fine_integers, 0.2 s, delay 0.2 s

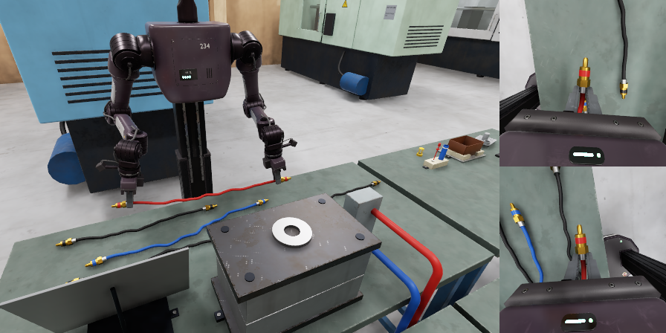R 278 -317 960, -2 -17 -98, -99 12 0, 13. L 345 248 961, 2 17 -99, 100 -10 0, 13. Base. Camera 1180 -243 1586, -79 35 -51, 40 92 1
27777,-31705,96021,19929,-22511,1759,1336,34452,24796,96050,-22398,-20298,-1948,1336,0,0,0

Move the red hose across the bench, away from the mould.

27754,-31882,96004,19930,-22509,1776,0,34424,24581,96142,-22385,-20285,-1980,4,-3,1341,-2
